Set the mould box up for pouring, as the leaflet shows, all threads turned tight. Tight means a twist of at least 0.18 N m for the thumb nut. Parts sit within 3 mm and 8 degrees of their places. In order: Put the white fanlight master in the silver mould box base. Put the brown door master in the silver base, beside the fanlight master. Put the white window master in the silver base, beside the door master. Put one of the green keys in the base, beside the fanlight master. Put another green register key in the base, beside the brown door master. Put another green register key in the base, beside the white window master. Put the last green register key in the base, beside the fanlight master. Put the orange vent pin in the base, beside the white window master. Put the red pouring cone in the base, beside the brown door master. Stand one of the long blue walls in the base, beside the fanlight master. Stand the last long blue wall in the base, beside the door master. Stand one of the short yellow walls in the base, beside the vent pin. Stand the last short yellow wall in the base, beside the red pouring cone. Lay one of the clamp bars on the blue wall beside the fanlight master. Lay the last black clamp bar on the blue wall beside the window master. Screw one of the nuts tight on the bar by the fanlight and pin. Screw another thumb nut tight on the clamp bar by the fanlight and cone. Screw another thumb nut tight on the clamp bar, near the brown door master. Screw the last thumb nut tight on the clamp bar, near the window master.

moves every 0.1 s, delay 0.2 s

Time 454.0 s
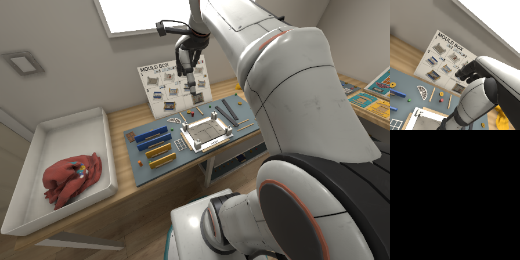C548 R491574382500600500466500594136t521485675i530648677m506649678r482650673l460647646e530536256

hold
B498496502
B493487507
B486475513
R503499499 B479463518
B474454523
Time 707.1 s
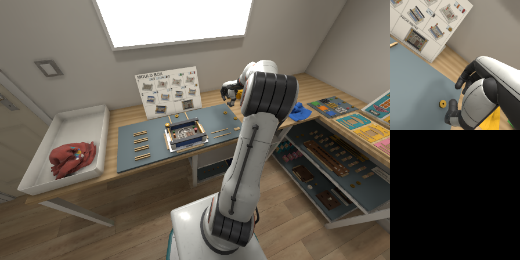C548 R556649439500600500457500590016t524540655i524594656m509562605r486557594l469555584e543550317

R502523499501499500500
R500510498
hold
hold
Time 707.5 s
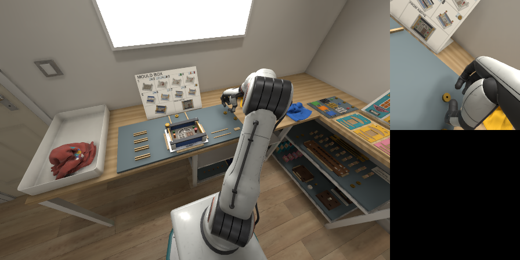C548 R557658439500600500455500589016t524540655i524594656m509562605r486557594l469555584e546554321

hold
R499499499
R498498499
hold
R498498499
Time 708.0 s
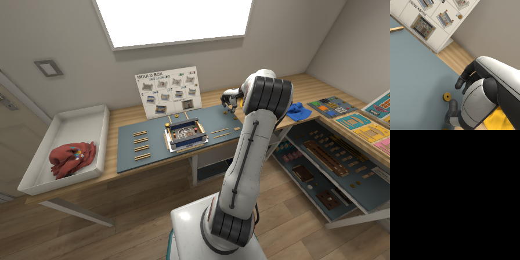C548 R556658439500600501455500589016t524540655i524594656m509562605r486557594l469555584e545554321

hold
hold
hold
R500505500
R500512500
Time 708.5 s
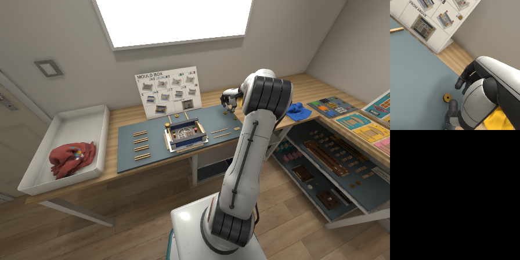C548 R556657439500600501455500589016t524540655i524594656m509562605r486557594l469555584e545554321

R499519500
R499520500
R500518500
R500512499
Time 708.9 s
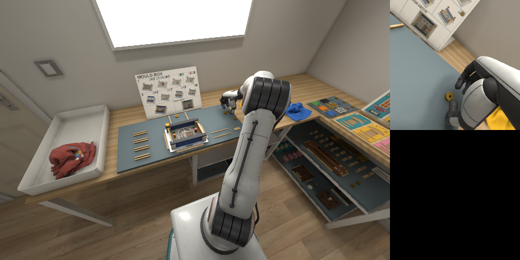C548 R556664440500600500455500589016t524540655i524594656m509562605r486557594l469555584e546556324

R500506499
hold
Ri500500501
hold
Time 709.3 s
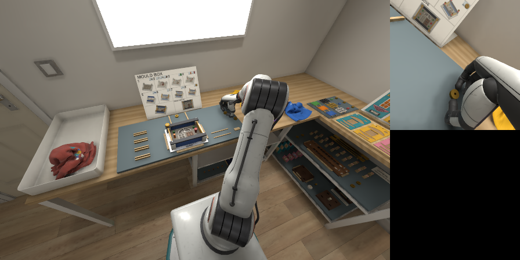C548 R556668440500600501455499589016t524540655i524593656m509562605r486557594l469555584e547557325

hold
R499500498
Rt501502500i500498501
Rt500505500i500496501
Rt500504500i500495500
Rt500503500i501495500
Rt501502500i501495500
Ri501495500
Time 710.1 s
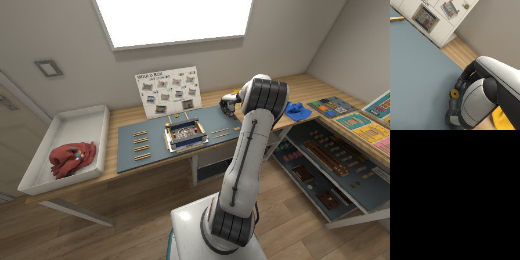C548 R556668440500600501455499589010t524544655i525590657m509562605r486557594l469555584e546557325

Rt500498500i500499500
Rt500500499i500498499m500500499r500500498l501500499
Rt500502498i500497498m500500495r500500496l501501496
Rt500504499i500495499r500500496
Rm500500495r500500496l501501496
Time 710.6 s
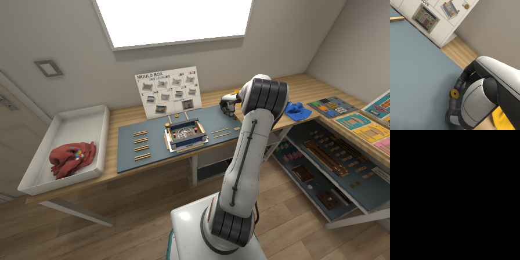C548 R556668440500600501455499589010t524544654i525588656m509562604r486557593l470555584e546557325

Rm500500496r500500496l501501497
Rm500500496r500500496l500501497
R500498498t501503499i501496499m500500496r500501496l500501497
R500487498t501504499m500500496r499501496l500501497
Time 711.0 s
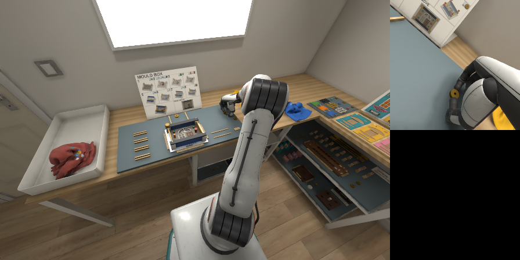C548 R556668440500600501455499589008t524545654i525587656m509562598r486557587l470557578e546557325

R499474498500499500500
R498465498501498499500m500501497r499502498l500501498
R495464497500496500500
R491466495499493500500
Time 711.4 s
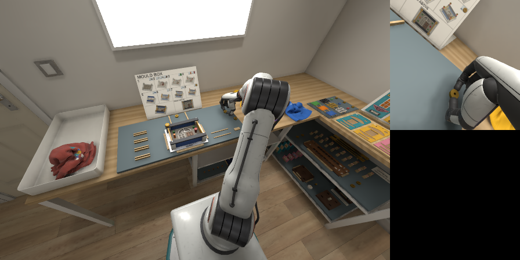C548 R556661439500600501454499589008t524545655i525586657m509562593r486558583l469558575e545554322

R487468492499489500500r500501499
R479472487500482500500
R471476483500474501500
R465486479499469501500
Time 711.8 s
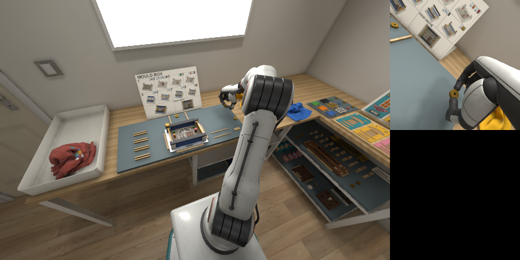C548 R550646436501600501439499579009t524545655i525586657m509563591r486560582l469559574e543552318

R462494477498466500500
R460499476498465501500
R460500477498465501500
R461500477498465501500
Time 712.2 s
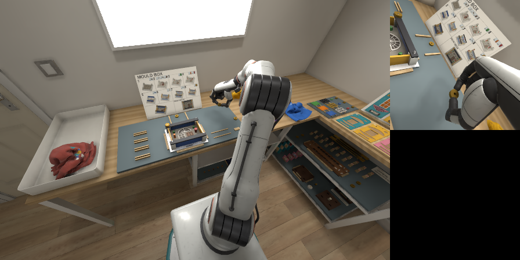C548 R534642427501600502409500541009t524545655i525586657m509563591r486560582l469559574e541552320

R459499477498464501500
R459500476497465500500
R460500477497466500500
R461502477498466501500
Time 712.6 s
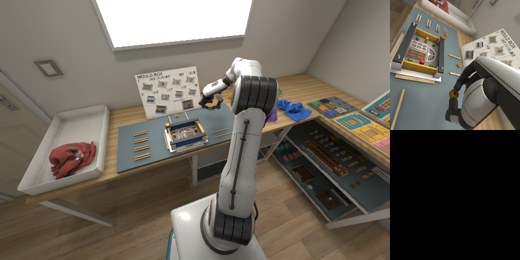C548 R519642419501600501400501497009t524545655i525586657m509563591r486560582l469559574e536555325

R464504479498468501500
R473510483498476500500
R483515490498486500500
R493511495498494500500
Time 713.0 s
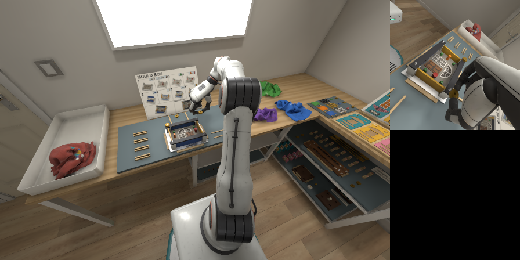C548 R504643409501600501413501451009t524545655i525586657m509563591r486560582l469559574e528558329

R498504498
hold
hold
hold
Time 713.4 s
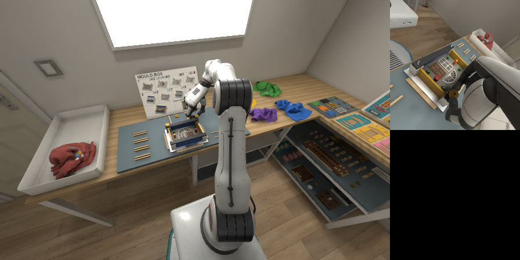C548 R501647408502600499418501443009t524545655i525586657m509563591r486560582l469559574e527560331

hold
hold
R501500499
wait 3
R499501499500500502500
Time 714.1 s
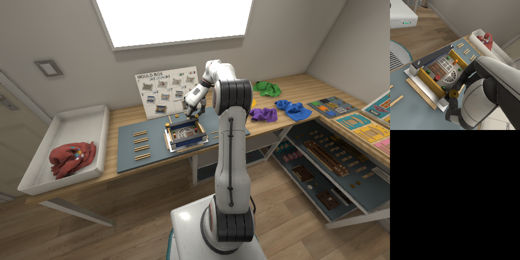C548 R502648408501600499418501443009t524545655i525586657m509563591r486560582l469559574e527560331

R498503500500499503500
R499504500
R500504499
hold
R500500499
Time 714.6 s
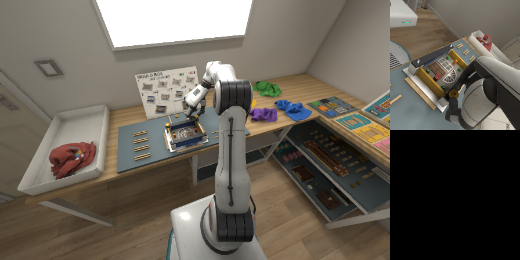C548 R501649408499600499418498443009t524545655i525586657m509563591r486560582l469559574e527561332

hold
hold
R500501499t501505498i500495498
R500502499t501506498m500501499r500501499l500500499
R500502499i501494498m500501498r500501498
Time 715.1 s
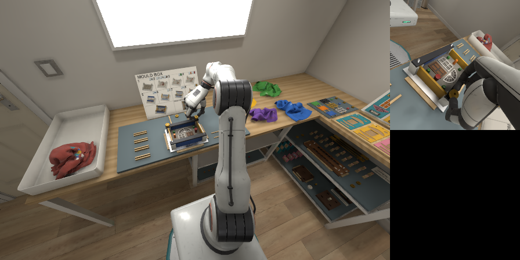C548 R501650408499600499418498443009t524545655i525586657m509563591r486560582l469559574e527561332

R500501499501504500500t501507498
R501501499501520500500l501501499
R502499500501538500500
R503499500501548500500
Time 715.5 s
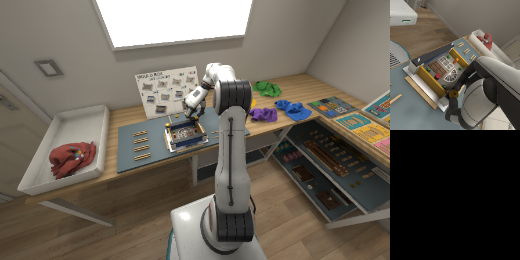C548 R501651408499600500415499448008t524545655i525586657m509564590r486560580l469559573e528558329

R503499499501550500500
R503499499502550500500
R502499499502548500500
R502499498502546500500
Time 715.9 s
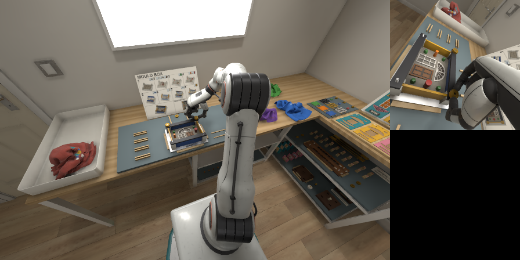C548 R502651408500600499401500515008t524545655i525586657m509564590r486561580l469560572e530546312

R502499498502538500500
R501499498502529499500
R501499498502525499500
R501499498502523499500
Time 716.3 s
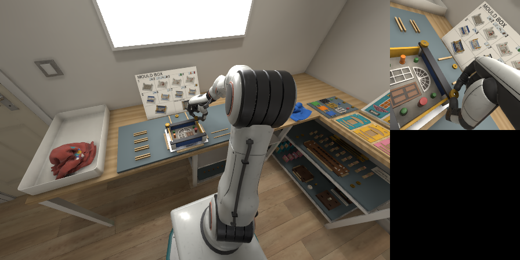C548 R503651408500600500432500573008t524545655i525586657m509564590r486561580l469560572e528539296

R501499498501523499500
R500499498501521499500
R500500498501517499500
R500500498500515499500
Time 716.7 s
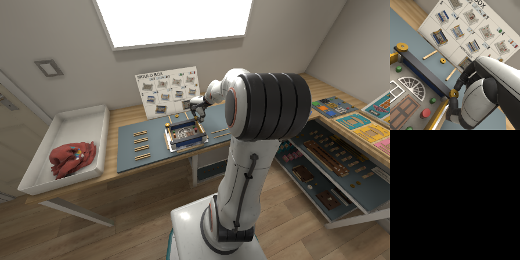C548 R503651408500600501457499590008t524546655i525586657m509564590r486561580l469560572e526537289

R500500498500514499500
R500500498500514499500
R500500498500514499500
R501500499500514499500
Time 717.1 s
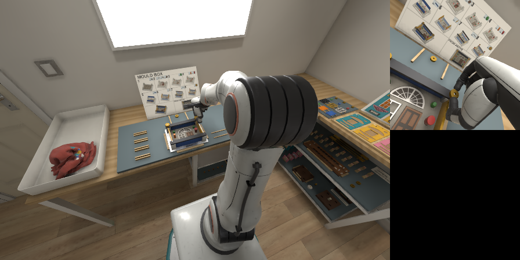C548 R503651407500600501478499598008t524546655i525586657m509564590r486561580l469560572e525536286

R500499499500514499500
R500499498500516499500
R501500498500518499500
R500500499500518499500
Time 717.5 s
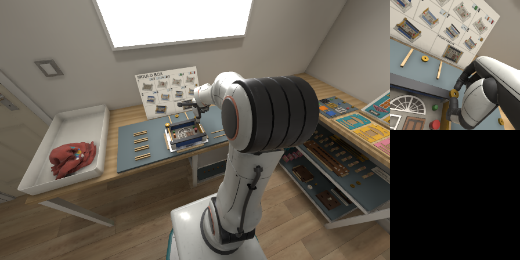C548 R503651407500600500499500600008t524546655i525586657m509564590r486561580l469560572e524536285

R500499499500519499500
R500499499500519499500
R500499499500518499500
R500500498500525499500
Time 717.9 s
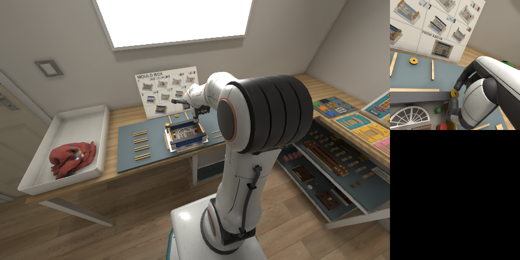C548 R502651406499600500527500596008t524546655i525586657m509564590r486561580l469560572e523537286

R500500498500537499500
R499500498499546499500
R498500498499549499500
R498500498499549499500
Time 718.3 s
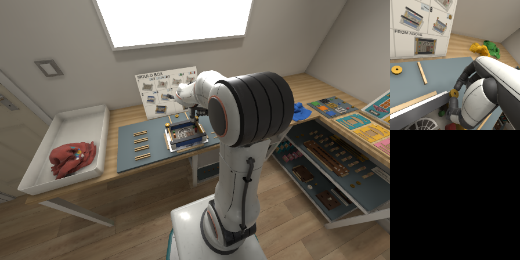C548 R502651406499600500566500575008t524546655i525586657m509564590r486561580l469560572e517539295

R498500498499550499500
R498500499499552499500
R498500499498553500500
R498500500498554500500
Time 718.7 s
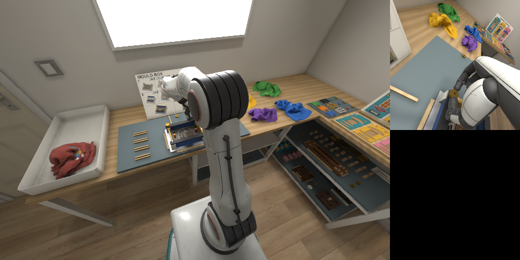C548 R502651406500600501600500500008t524546655i525586657m509564590r486561580l469560572e508548312

R498500500499556500500
R498501501499558501500
R498500501499558501500
R499501501499558501500
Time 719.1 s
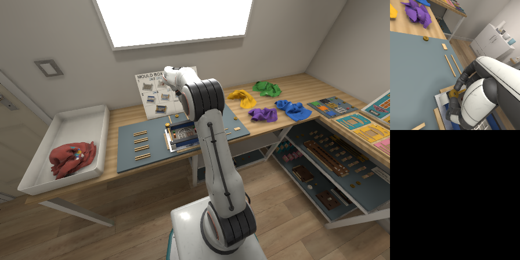C548 R501651406501600500568500426008t524546655i525586657m509564590r486561580l469560572e507564331

R499501502500555502500t501503498i500496498
R500500501500549502500t500501500i500499500
R500499501500543502500t500499500i500501500
R500499500500521502500t500499500i500502500
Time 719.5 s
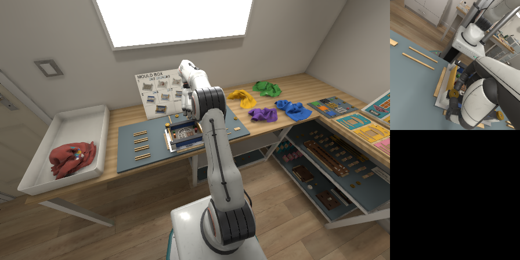C548 R501651407502600500494500400009t524545655i525586657m509564590r486561580l469560572e515571340

R502498498500487502500t501498500i500503500
R502497498501466501500t501497500i500503500
R501498498500455500500t500495500i499505500m500499505r500498503l500499502
R500499497500447500500t499497500i499503500m500498510r500499505l501497507
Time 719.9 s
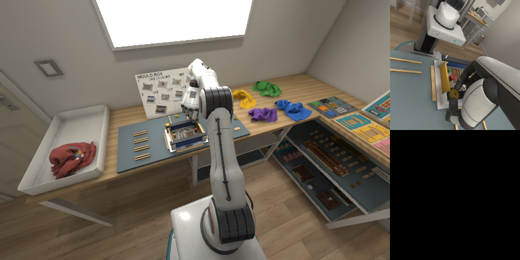C548 R501651407500600500491500400012t524543655i525589657m509564590r486561580l469560572e515571339

R500499497500442499500t500499500m500498511r500499505l500498505
R502498497500442499500t500501500m500500508r500498509l501498507
R502498498500443499500m500500506l501499506
R502498499500444498500r500499507l501499505
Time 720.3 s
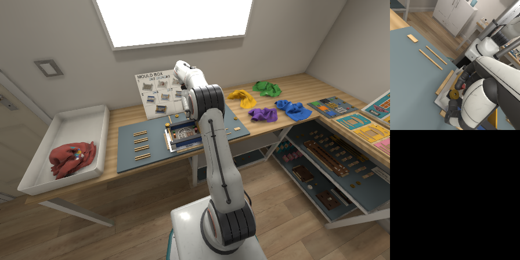C548 R502651406499600500572501431016t524540655i524592657m509562601r486558587l469557579e507562330

R501498500500444498500
R501498500501445499500l500500501
R501498499501447500500
R501498499501450500500
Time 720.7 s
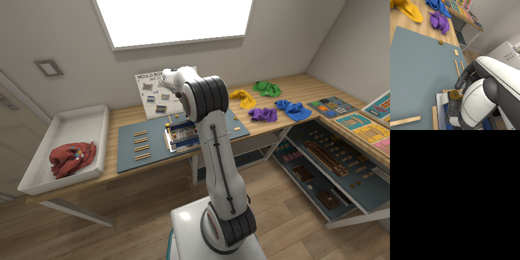C548 R502651406500600498600500497015t524541655i524593657m509562605r486557593l470556584e509548312

R501498500501452500500
R502498500501452501500
R501498500501452501500m499500501
R501498500501459501500
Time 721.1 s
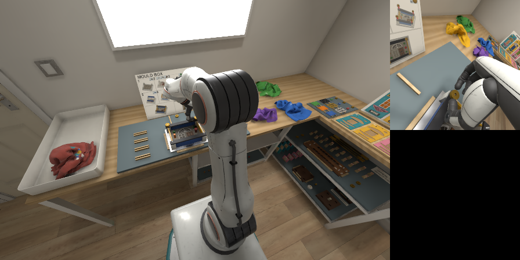C548 R502651406501600498575501566015t524541655i524593657m509562605r486557594l469556584e517539295

R501498500502472501500m500500501
R502498500502480501500
R501498500501481501500
R501499500500481501500
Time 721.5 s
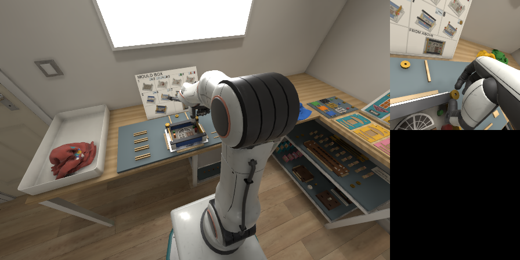C548 R502651407501600499530501595015t524541655i524593657m509561605r486557594l470556584e522537287

R501499500500481501500
R501499500500482501500
R501499500501484501500
R501499500501485501500
